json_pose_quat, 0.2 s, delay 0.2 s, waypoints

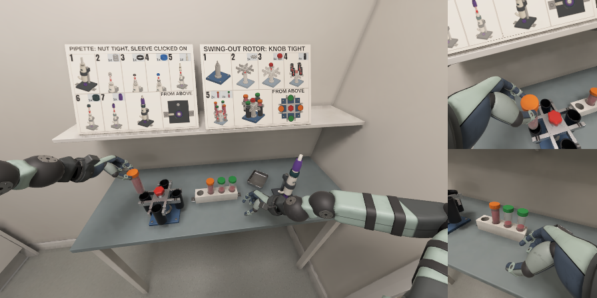R 461 -174 92, 11 64 -76, 98 -18 -1, 27, tips 12 12 105, 13 66 105, 5 36 62, -8 34 55. L 567 218 251, 6 -60 -80, -100 -8 -2, 18, tips 13 -19 104, 13 -60 105, 5 -37 53, -8 -36 47. Base. Head -12 35. Camera 140 -18 612, 80 -17 -58, -21 -98 0
{"right": {"position": [0.461, -0.174, 0.092], "rotation": [0.225, -0.723, -0.600, -0.260], "gripper": 0.027, "thumb": [0.012, 0.012, 0.105], "index": [0.013, 0.066, 0.105], "middle": [0.005, 0.036, 0.062], "ring": [-0.008, 0.034, 0.055]}, "left": {"position": [0.567, 0.218, 0.251], "rotation": [0.209, 0.697, -0.643, 0.239], "gripper": 0.018, "thumb": [0.013, -0.019, 0.104], "index": [0.013, -0.060, 0.105], "middle": [0.005, -0.037, 0.053], "ring": [-0.008, -0.036, 0.047]}, "base": [0.000, 0.000, 0.000], "head": [-0.209, 0.612]}

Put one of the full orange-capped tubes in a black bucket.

{"right": {"position": [0.461, -0.174, 0.091], "gripper": 0.028, "thumb": [0.012, 0.011, 0.105], "index": [0.012, 0.067, 0.105]}, "left": {"position": [0.569, 0.218, 0.236], "rotation": [0.211, 0.701, -0.639, 0.238], "gripper": 0.003, "thumb": [0.014, -0.031, 0.101], "index": [0.014, -0.049, 0.102], "middle": [0.005, -0.036, 0.055]}, "base": [0.000, -0.001, 0.000], "head": [-0.211, 0.614]}
